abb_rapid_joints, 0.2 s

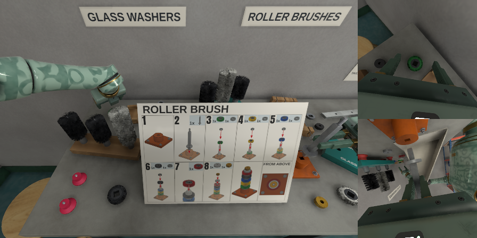R joints 89 71 -111 61 -44 114 21, 449 -410 136, 1 96 -26, -100 0 -1, 14. L joints 106 23 -127 65 -127 67 76, 702 293 77, 46 35 -81, 62 -78 1, 82. Torso joints 281. Base. Head 0 46. Camera 170 0 518, 70 0 -72, 0 -100 0
T_ROB_R: MoveAbsJ [88.7,70.8,-111.0,61.0,-43.5,113.5,20.6], vmax, fine, tool0;
T_ROB_R: g_MoveTo 14.5;
T_ROB_L: MoveAbsJ [105.9,23.1,-127.3,64.8,-127.3,66.8,76.3], vmax, fine, tool0;
T_ROB_L: g_MoveTo 82.0;
Set_torso [281.4];
Set_base [0.0,0.0,0.0];
Set_head [0.1,45.8];

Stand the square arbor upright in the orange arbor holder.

T_ROB_R: MoveAbsJ [88.3,70.5,-111.0,60.7,-43.4,113.0,20.5], vmax, fine, tool0;
T_ROB_R: g_MoveTo 9.0;
Set_base [0.0,-0.1,0.0];
Set_head [0.0,45.8];
